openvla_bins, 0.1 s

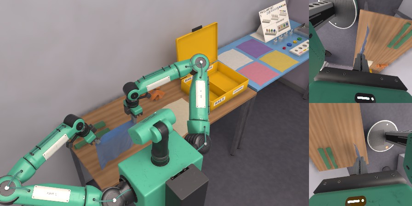R -110 94 1601, 2 73 68, 61 53 -59, 2. L -289 192 1497, 35 48 80, -61 -53 59, 2. Base. Camera 1519, -1 -74 -67

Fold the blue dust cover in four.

128 128 129 128 128 128 1 128 128 129 128 128 128 0 128 128 128
